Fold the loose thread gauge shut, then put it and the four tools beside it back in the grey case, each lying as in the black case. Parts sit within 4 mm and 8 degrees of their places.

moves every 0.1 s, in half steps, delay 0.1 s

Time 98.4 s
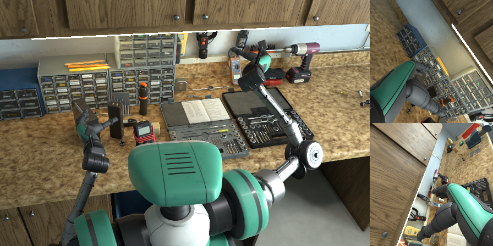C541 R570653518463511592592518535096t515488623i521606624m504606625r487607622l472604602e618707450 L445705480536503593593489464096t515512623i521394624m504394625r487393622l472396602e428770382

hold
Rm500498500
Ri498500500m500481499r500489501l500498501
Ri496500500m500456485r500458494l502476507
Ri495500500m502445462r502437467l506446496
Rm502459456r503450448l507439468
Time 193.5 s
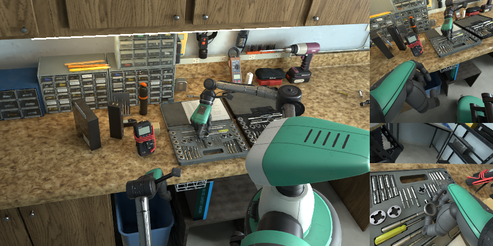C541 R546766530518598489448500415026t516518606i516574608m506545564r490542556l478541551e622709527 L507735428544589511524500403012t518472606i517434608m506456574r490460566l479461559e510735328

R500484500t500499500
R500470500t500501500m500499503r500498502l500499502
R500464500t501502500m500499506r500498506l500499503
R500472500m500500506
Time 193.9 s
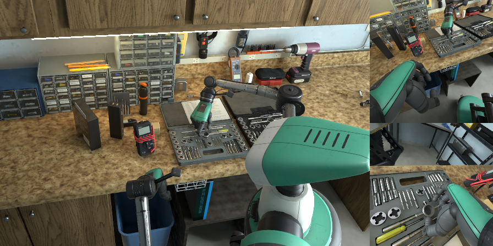C541 R546761530518598489448500415026t516518606i516574608m506544567r490541559l478540553e623709527 L507735428544589511524500403012t518472606i517434608m506456574r490460566l479461559e510735328

Rm500500506l501499505
Rt500501500m500500505r500500502
Rr500500502l501499504
Rr500500502
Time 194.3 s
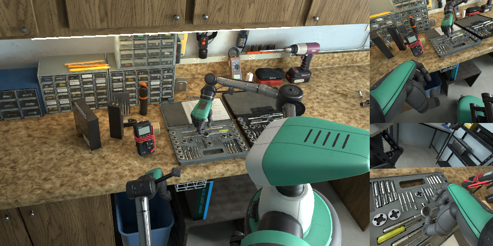C541 R546760530518598489448500415024t517520606i516574608m506544574r490540563l479539558e623709527 L507735428544589511524500403012t518472606i517434608m506456574r490460566l479461559e510735328

R500498503500502500500t499494502i499506502r500500502l500500502
R498494507501508499500t499489510i499511510r500500502
R495484521503520497500t499486515i499511515
R490472541504536496500t499490513
R486466558506552494500i500502505
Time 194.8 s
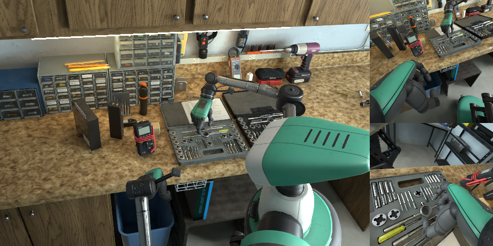C541 R545758533518598488440502420043t516507619i515587621m506544574r490540566l479539560e623708527 L507735428544589511524500403012t518472606i517434608m506456574r490460566l479461559e510735328

R486466566506564492500i500502502
R488470568506570492500
R489478563504572490500
R491484559504570490500
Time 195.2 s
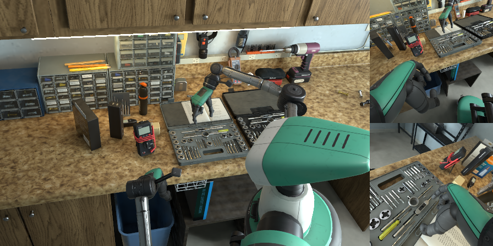C541 R542751547517597483409509459047t515504623i515589624m506544574r490540566l479539560e626707526 L507735428544589511524500403012t518472606i517434608m506456574r490460566l479461559e510735328

R491488554504568490500
R491492554503568489500
R489496555503570489500
R488502556500572489500
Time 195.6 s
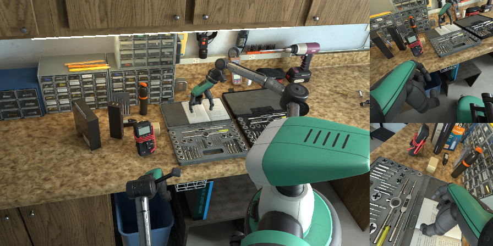C541 R540749556515596477401516500047t515504623i515589624m506544574r490540566l479539560e627706526 L507735428544589511524500403012t518472606i517434608m506456574r490460566l479461559e510735328

R487506555499572487500
R487510555497572489500
R487512552496570490500
R489510552494570491500
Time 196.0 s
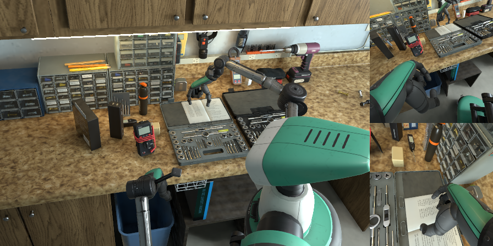C541 R537750567509595469415524547047t515504623i515589624m506544574r490540566l479539560e623707527 L507735428544589511524500403012t518472606i517434608m506456574r490460566l479461559e510735328

R489512552494570491500
R489512555494572491500
R488516556493572493500
R487518555492568494500
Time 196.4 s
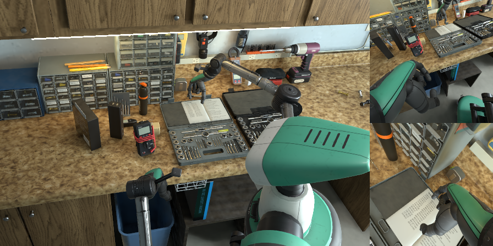C541 R535752578497593462448531580047t515504623i515589624m506544574r490540566l479539560e617710528 L507735428544589511524500403012t518472606i517434608m506456574r490460566l479461559e510735328

R488522554492560494500
R489520544493546496500
R494516528497530497500
R497508511
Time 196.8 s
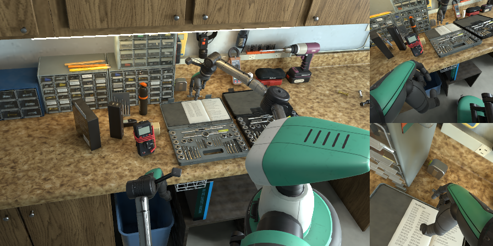C541 R532756588484590460482537591047t515504623i515589624m506544574r490540566l479539560e607714529 L507735428544589511524500403012t518472606i517434608m506456574r490460566l479461559e510735328

R499502504501504499500
hold
hold
hold
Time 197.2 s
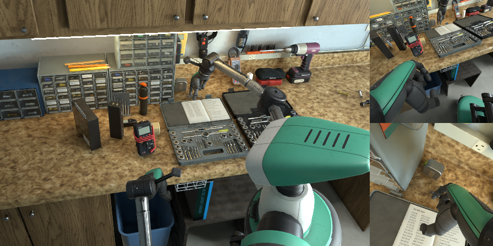C541 R532757589484591461486537592047t515504623i515589624m506544574r490540566l479539560e607714529 L507735428544589511524500403012t518472606i517434608m506456574r490460566l479461559e510735328

R503500500
R504502501
R506506503
R506508503
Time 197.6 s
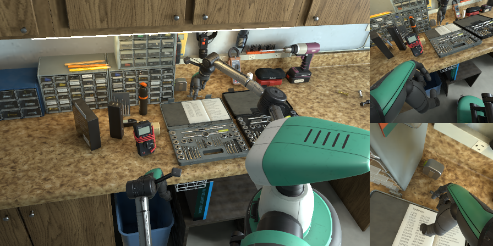C541 R532758590484591461486537592047t515504623i515589624m506544574r490540566l479539560e607714529 L507735428544589511524500403012t518472606i517434608m506456574r490460566l479461559e510735328

R508510503
R508510503
R506510503
R506510503
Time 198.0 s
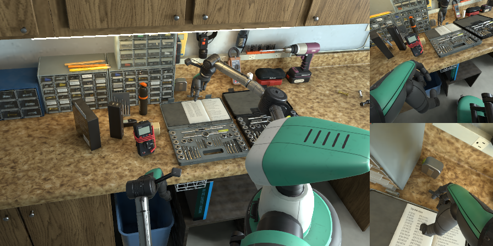C541 R534760590484591461486537592047t515504623i515589624m506544574r490540566l479539560e608714529 L507735428544589511524500403012t518472606i517434608m506456574r490460566l479461559e510735328

R504510501
R501510501
R500510500
R500510500
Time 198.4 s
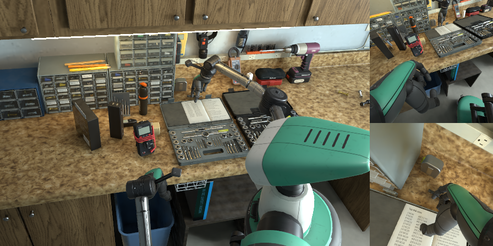C541 R534762591484591461486537592047t515504623i515589624m506544574r490540566l479539560e608715529 L507735428544589511524500403012t518472606i517434608m506456574r490460566l479461559e510735328

R501510499
R500510500
R500510500
R500498500
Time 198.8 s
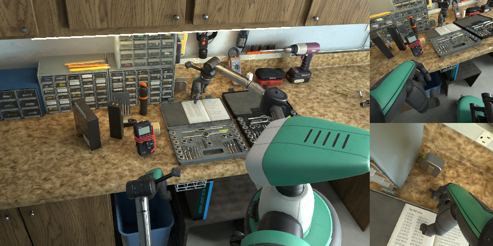C541 R534763591483591462486536592047t515504623i515588624m506544574r490540566l479539560e608715529 L508735427544589511524500403012t518472606i517434608m506456574r490460566l479461559e510735328

hold
Ri500502499
Ri500501499
Ri500501500
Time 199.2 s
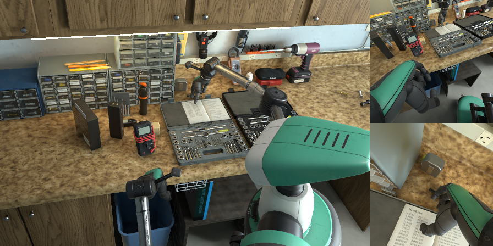C541 R534763591484591461486537592047t515504623i515589624m506544574r490540566l479539560e608715529 L507735428544589511524500403012t518472606i517434608m506456574r490460566l479461559e510735328

hold
hold
R501498501
R504498504
